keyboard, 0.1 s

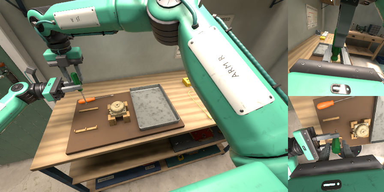R -292 287 419, -1 100 1, 97 1 26, 36. L -290 323 421, 97 -1 26, 26 0 -97, 24. Base. Camera 582, 0 68 73, 100 0 0

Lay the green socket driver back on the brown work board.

R> z7 L> x24
